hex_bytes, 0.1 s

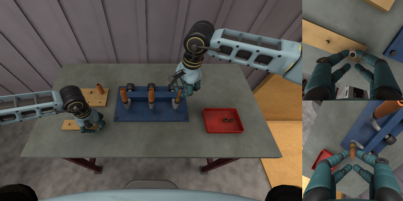R 127 448 344, 0 100 0, -61 0 79, 12, tips 19 -14 130, 19 15 130, -19 8 128, -19 -9 128. L -250 604 256, 0 100 0, 92 0 38, 13, tips 19 14 130, 19 -14 130, -19 -12 130, -19 13 130. Base. Head 0 57. Camera 633, 0 84 55, 100 0 0

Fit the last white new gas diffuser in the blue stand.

80A7CC7FA801801ABEE1D800800800800800800800800800800800800800800800800800800FFF8007907B88008A0784800899787800762787800800800800800
